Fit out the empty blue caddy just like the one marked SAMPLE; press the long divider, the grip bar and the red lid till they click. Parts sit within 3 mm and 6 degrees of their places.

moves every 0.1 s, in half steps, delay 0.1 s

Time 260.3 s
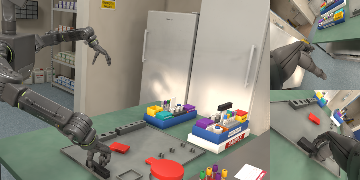C516 R478634469499600500569500573024t513521604i520558605m505556605r492534556l482533550e398569474 L453584680500600500400500500081t513510603i518411604m503410605r489410602l476412586e367555719

Rt500504500i500496500m500495500
Rt500499500i500496500m500499500
Ri500496500
Rt500506499i500499500m500496499
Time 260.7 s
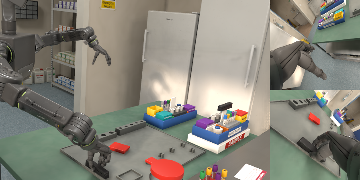C516 R478634469499600500569500573019t513522605i520553605m506553606r492534556l482533550e398569474 L453584680500600500400500500081t513510603i518411604m503410605r489410602l476412586e367555719

Rt501519495i499494498m499491497r500500498l500500498
Rt503529489i498489496m499487494
Rt504531486i498487494m499485492r500500497l501500498
Ri498485494m499483491l501500498
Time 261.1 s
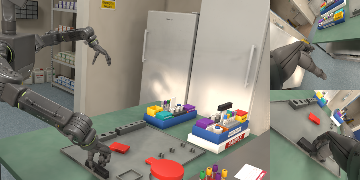C516 R478634469499600500569500573015t513524604i520552605m505552606r492534554l482533549e398569474 L453584680500600500400500500081t513510603i518411604m503410605r489410602l476412586e367555719

R498494501t503529487m499483492r500500498
R498472507r500500498l500500498
R498446515500504500500r500500498l500500498
R499426546500512500500e463454475
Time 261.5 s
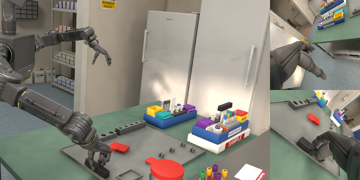C516 R478633469499600500569500573014t513525604i521551605m508552606r492534551l482533546e398569474 L453584680500600500400500500081t513510603i518411604m503410605r489410602l476412586e367555719

R501418579500520500500i496487495r500500498l500500498e454446472
R502420610500528500500e457450473
R503426629502532499500e468456484
R506432638502536499500t504530487m496483491r500501499l500501499e479456492
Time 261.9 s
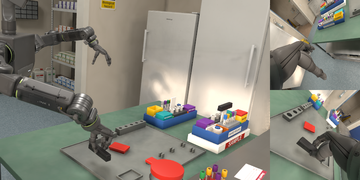C516 R479621480499600499576501565014t513525604i519552605m508552606r492533549l482533544e392562470 L453584680500600500400500500081t513510603i518411604m503410605r489410602l476412586e367555719

R506436640501536498500
R505436641502536499500
R503438637502536499500i499485494m504487493r500501499l500501499
R504444624502534499500
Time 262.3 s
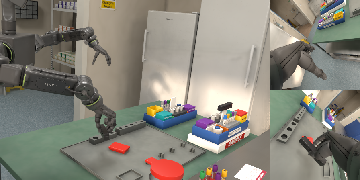C516 R480610504499600499588501548014t515524605i518552605m502549604r492535548l482534543e391554469 L453584680500600500400500500081t513510603i518411604m503410605r489410602l476412586e367555719

R504450610502530499500t500530486
R502458591502526499500
R500466571502520499500t499530486r499501499
R499478546
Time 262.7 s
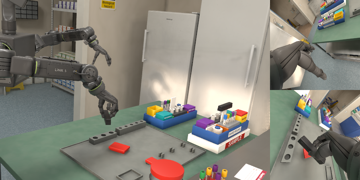C516 R481603519499600500594501535014t515525604i518552605m507550605r492535547l482535543e395550472 L453584680500600500400500500081t513510603i518411604m503410605r489410602l476412586e367555719

R499488525
hold
hold
Rt499530487i499486495
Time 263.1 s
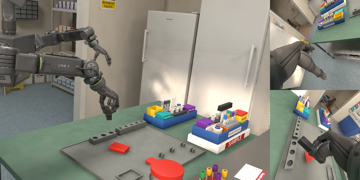C516 R481602523500600500595500532014t515525604i518552605m507550605r491536547l482535543e397549473 L453584680500600500400500500081t513510603i518411604m503410605r489410602l476412586e367555719

hold
hold
B502503498
Ri499487495m497483492 B504509495
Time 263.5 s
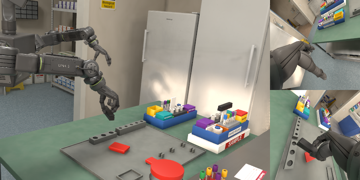C516 R481602523500600500595500532014t510525604i519551605m507552605r491536547l482535543e397549473 L453584680500600500400500500081t513510603i518411604m503410605r489410602l476412586e367555719

B507516491
Rt506529487 B510522487
B514528484
B517534480
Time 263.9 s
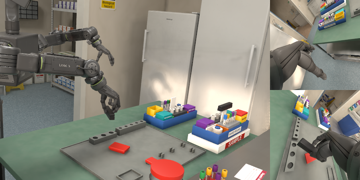C516 R482602525500600500596500529014t510524604i520551605m501551605r491536547l482535543e397549478 L459583683500600500400500503081t513510603i518411604m503410605r489410602l476412586e372555724

B520540477
B523545473
B525549471
R499498502 B527553468
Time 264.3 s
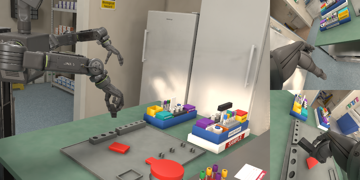C516 R486602532500600500597500523014t512524604i520551605m501550605r491536547l482535543e397549490 L473584691500600500400500510081t513510603i518411604m503410605r489410602l476412586e389555737

B529558466
B532561464
B533564463
B534566461
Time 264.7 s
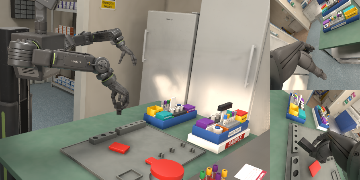C516 R493602543500600500599500512014t512524604i520551605m501550605r491536547l482535543e401549512 L499584702500600500402500521081t513510603i518411604m503410605r489410602l476412586e423555759

B535567460
Rt503531486 B536568459
B536569459
B535569459
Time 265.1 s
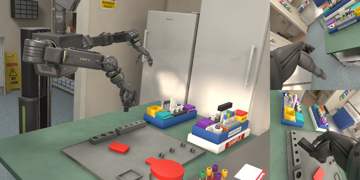C516 R502602553500600500600500500014t512524604i520551605m501550605r491536547l482535543e406549533 L526584711500600500405500532081t513510603i518411604m503410605r489410602l476412586e457555776

B535567460
B534565462
B533564463
B531561464
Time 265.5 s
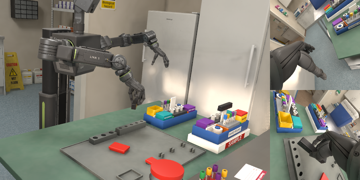C516 R511602562500600500599500489014t512524604i520551605m501550605r491536547l482535543e414549553 L553584716500600500409500542081t513510603i518411604m503410605r489410602l476412586e491555788

B530558465
B528554468
Rt502531486i497486494m503484491 B525550471
B522545474
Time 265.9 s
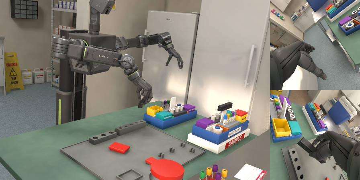C516 R520602568500600500598500480014t511524604i520551605m503550605r491536547l482535543e422549568 L576584718500600500414500551081t513510603i518411604m503410605r489410602l476412586e521555795

Rm501485492 B520539477
Ri499488495m498486493 B517534480
B514528483
Rt505531486m500484492 B511522486
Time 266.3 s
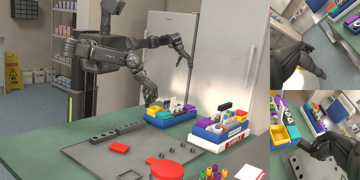C516 R525602572500600500597500475014t509525604i519550604m506552606r491536547l482535543e427549576 L589584718500600500417500555081t513510603i518411604m503410605r489410602l476412586e536555798

B508516491
Rt509529487 B504510495
hold
hold
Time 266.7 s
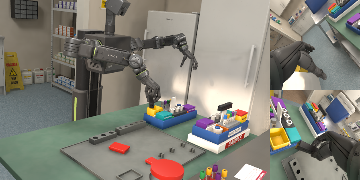C516 R528602573500600500596501472013t508525604i520550604m509552606r491536547l482535543e430549581 L595584718500600500418500557081t513510603i518411604m503410605r489410602l476412586e546555800

Rt509530487
hold
Rt510530486i497488495
hold
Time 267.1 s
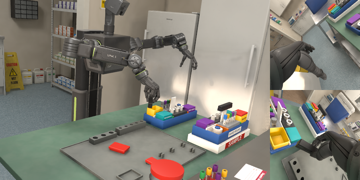C516 R527602573500600501596500472014t510525604i520550604m509552606r491536547l482535543e430549580 L594584718500600500418500557081t513510603i518411604m503410605r489410602l476412586e546555800

hold
hold
hold
hold
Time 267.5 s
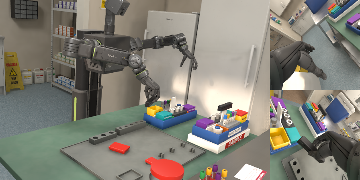C516 R527602573500600500596500472014t516525604i520552605m508551605r491536547l482535543e430549580 L594584718500600500418500557081t513510603i518411604m503410605r489410602l476412586e546555800

hold
R516496525500508500500t501530486
R535494548500516500500
R560492580499526498500
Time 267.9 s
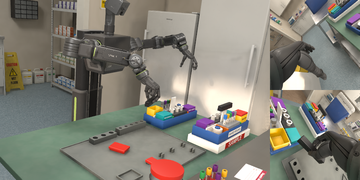C516 R528602574500600501596500471014t517524604i520552605m508550605r491536547l482535543e431549580 L594584718500600500418500557081t513510603i518411604m503410605r489410602l476412586e546555800

R578490602499534498500
R589488615499538498500e620468518
R592488621497540497500e636466530
R593486622497540497500e644468542
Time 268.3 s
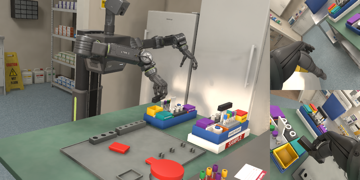C516 R542601591500600500588500453014t516524604i519552605m508550605r491536547l482535543e448544583 L594584718500600500418500557081t513510603i518411604m503410605r489410602l476412586e546555800

R590488619497540497500e643472553
R585490610499538496500t500530487
R574496599499534496500e622478566
R556508577499526498500e597480561
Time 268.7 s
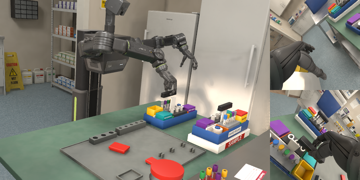C516 R554599606501600499578499438014t516524604i519552605m508550605r491536547l482535543e464541588 L595584718500600500418500557081t513510603i518411604m503410605r489410602l476412586e546555800

R537518554499518498500e571486548
R519518530
R508512512
hold
